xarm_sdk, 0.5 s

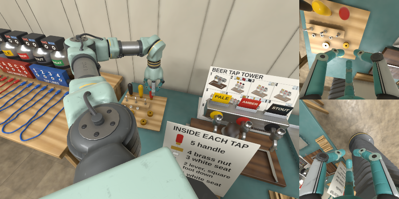R 395 -258 370, 0 0 -100, -99 15 0, 24, tips 0 -20 147, 17 10 147, -17 10 146. L 304 598 173, 0 -1 -100, 100 7 0, 28, tips 0 22 147, 19 -11 146, -19 -11 147. Base. Head 67 44. Camera 57 77 666, 28 66 -70, 92 -40 0
right.set_servo_cartesian([395.3, -258.2, 370.2, 179.8, -0.1, -98.3])
right.set_gripper_position(141)
right.move_thumb(0.0, -20.0, 146.9)
right.move_index(17.0, 10.3, 146.5)
right.move_middle(-17.0, 9.6, 146.4)
left.set_servo_cartesian([303.9, 598.4, 172.6, -179.9, 0.5, 94.0])
left.set_gripper_position(168)
left.move_thumb(0.0, 21.7, 146.7)
left.move_index(19.2, -11.3, 146.5)
left.move_middle(-19.1, -11.3, 146.9)
base.move(0.0, 0.0, 0.0)
head.move(66.6, 44.1)

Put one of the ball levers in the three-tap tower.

right.set_servo_cartesian([395.1, -258.2, 370.7, 179.8, -0.1, -98.3])
right.set_gripper_position(139)
right.move_thumb(0.0, -20.2, 146.9)
right.move_index(16.3, 9.9, 146.3)
right.move_middle(-16.9, 9.7, 146.4)
left.set_servo_cartesian([275.5, 649.1, 111.2, -180.0, 0.1, 94.5])
left.move_thumb(0.0, 21.8, 146.7)
left.move_index(19.2, -11.5, 146.4)
left.move_middle(-19.1, -11.5, 146.8)
head.move(66.5, 44.1)
